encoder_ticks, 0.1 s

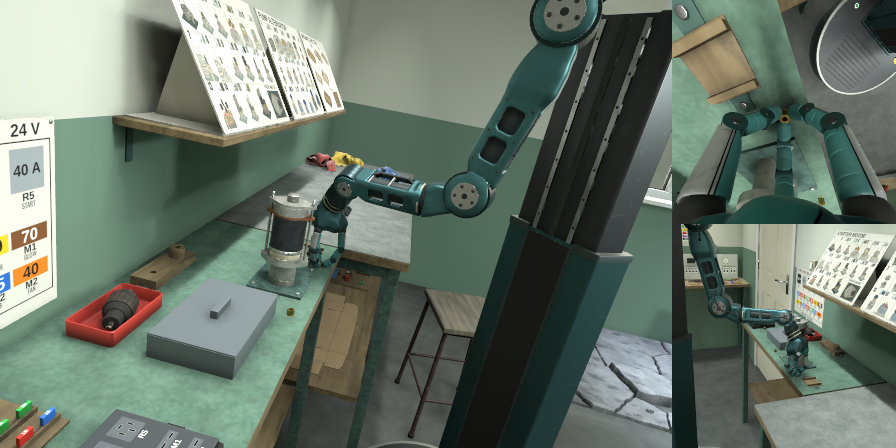R joints 52 7 81 -25 -55 -139, 294 -334 16, 0 0 -100, -10 99 0, 11, tips 0 -12 153, 12 7 153, -13 7 153. Torso joints 812. Base. Camera 749 623 462, -42 -85 -31, -90 39 18
2636,2126,2968,1763,1421,465,11,0,-12,153,12,7,153,-13,7,153,812,0,0,2048

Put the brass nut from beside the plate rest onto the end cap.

2635,2126,2967,1762,1421,466,0,0,3,144,-7,-4,140,6,-3,140,812,0,0,2048
